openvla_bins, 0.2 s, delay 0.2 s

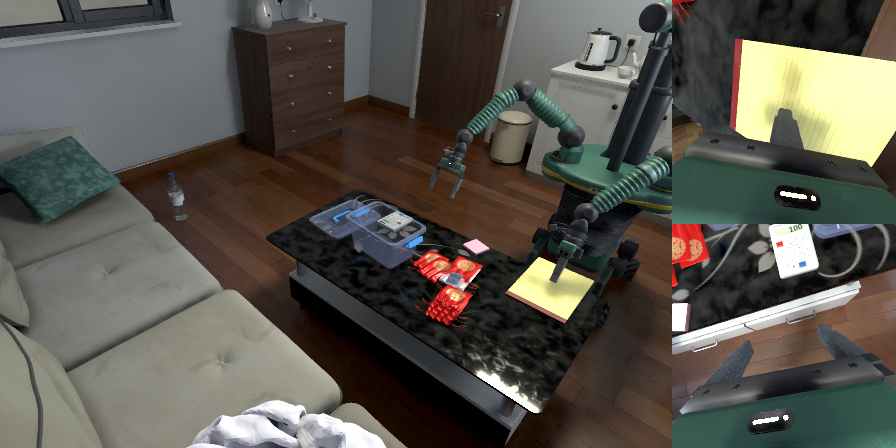R 491 -154 1993, -34 91 23, -67 -41 62, 110. L 802 201 1574, -35 92 18, 61 8 79, 0. Base. Camera 1238, 0 -83 -55

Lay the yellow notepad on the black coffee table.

120 128 142 128 128 128 255 127 132 130 128 128 128 1 128 128 128
